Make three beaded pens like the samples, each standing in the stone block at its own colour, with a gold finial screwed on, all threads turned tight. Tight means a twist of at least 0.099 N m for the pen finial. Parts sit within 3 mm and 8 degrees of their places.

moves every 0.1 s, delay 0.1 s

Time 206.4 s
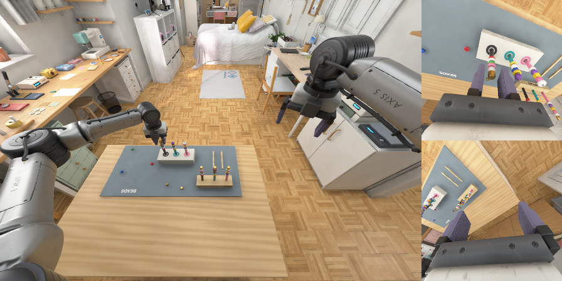C549 R564575328500600500585500447094e581543250 L436640369500600500599500513028e378583312

L503490484500488500500
L505501475500485500500
L506512469500483500500
L506519469500482500500
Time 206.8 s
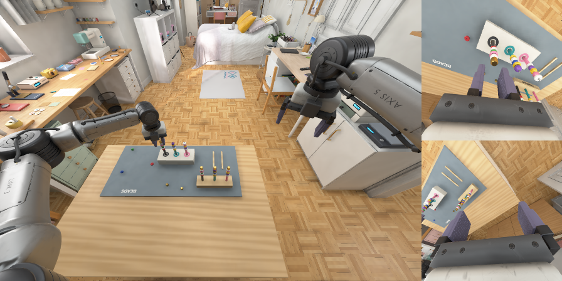C549 R564575328500600500585500447094e581543249 L437637361500600501594499533028e374583308

L506523470499482500500
L505525471499482500500
L505526472500481500500e497502497
L505527473500481500500
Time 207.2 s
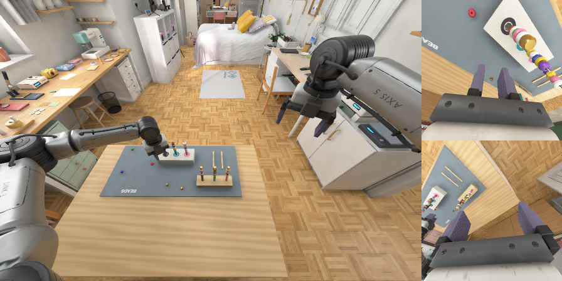C549 R564575328500600500585500447094e581543250 L440648348500600500582500557028e371584306

L505527474500482500500
L505528475500482500500
L505529475500481500500
L505529476499482500500
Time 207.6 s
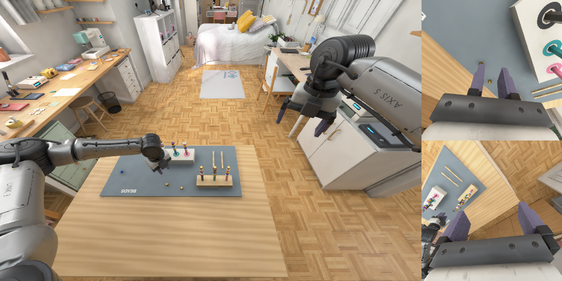C549 R564575328500600500585500447094e580543250 L442660337500600501563500578028e371587306

L504526480499484500500
L503521485500486500500
L501513491500492500500
L501506497
